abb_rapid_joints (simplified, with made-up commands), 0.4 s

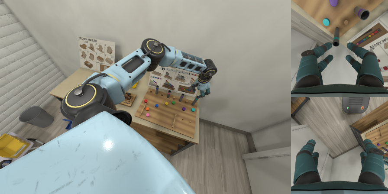R joints -12 123 36 120 128 -90 -46, 365 -264 406, 0 0 -100, 0 100 0, 112, tips 19 -66 131, 19 66 131, -19 66 131, -19 -66 131. L joints 93 25 -114 62 -83 55 112, 649 172 151, 28 -8 -96, 26 96 0, 34, tips 18 25 131, 19 -25 131, -19 -25 131, -19 25 131. Torso joints 728. Base. Head 52 53. Camera 100 58 660, 37 48 -80, 79 -61 0
T_ROB_R: MoveAbsJ [-12.1,122.9,35.5,120.0,127.7,-90.0,-46.2], v10, fine, tool0;
T_ROB_R: g_MoveTo 111.7;
T_ROB_R: Set_thumb [18.6,-65.9,131.2];
T_ROB_R: Set_index [18.6,65.7,131.2];
T_ROB_R: Set_middle [-18.6,65.7,131.2];
T_ROB_R: Set_ring [-18.6,-65.7,131.2];
T_ROB_L: MoveAbsJ [92.7,25.3,-114.1,62.2,-83.0,55.0,111.8], v10, fine, tool0;
T_ROB_L: g_MoveTo 34.2;
T_ROB_L: Set_thumb [18.5,25.0,130.9];
T_ROB_L: Set_index [18.6,-25.4,131.1];
T_ROB_L: Set_middle [-18.6,-24.8,131.2];
T_ROB_L: Set_ring [-18.6,25.0,130.9];
Set_torso [727.8];
Set_base [0.0,0.0,0.0];
Set_head [52.2,52.7];

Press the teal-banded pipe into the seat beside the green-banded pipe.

T_ROB_R: MoveAbsJ [-12.1,122.8,35.5,120.0,127.8,-90.0,-46.2], v10, fine, tool0;
T_ROB_L: MoveAbsJ [90.4,19.8,-113.0,54.4,-82.3,54.7,109.9], v80, fine, tool0;
T_ROB_L: g_MoveTo 34.0;
T_ROB_L: Set_index [18.6,-25.8,131.0];
T_ROB_L: Set_middle [-18.6,-24.5,131.2];
T_ROB_L: Set_ring [-18.6,25.1,130.8];
Set_base [-0.1,0.0,0.0];
Set_head [52.1,52.7];
